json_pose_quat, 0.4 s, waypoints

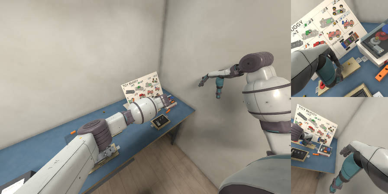R 522 -602 332, 0 0 -100, 100 0 0, 119, tips 21 -14 152, 30 130 154, 6 130 155. L 731 -308 42, 7 1 -100, -98 -17 -7, 0, tips 24 -43 133, 27 -71 135, 9 -55 84. Base. Camera 164 -28 708, 73 -25 -64, -33 -94 0
{"right": {"position": [0.522, -0.602, 0.332], "rotation": [0.000, -0.707, -0.707, 0.000], "gripper": 0.119, "thumb": [0.021, -0.014, 0.152], "index": [0.030, 0.130, 0.154], "middle": [0.006, 0.130, 0.155]}, "left": {"position": [0.731, -0.308, 0.042], "rotation": [0.027, -0.766, 0.642, -0.024], "gripper": 0.000, "thumb": [0.024, -0.043, 0.133], "index": [0.027, -0.071, 0.135], "middle": [0.009, -0.055, 0.084]}, "base": [0.000, 0.000, 0.000]}

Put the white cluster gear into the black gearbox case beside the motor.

{"left": {"position": [0.659, -0.304, 0.062], "rotation": [0.029, -0.829, 0.558, -0.019], "gripper": 0.001, "thumb": [0.024, -0.045, 0.132], "index": [0.027, -0.068, 0.134], "middle": [0.009, -0.054, 0.085]}}
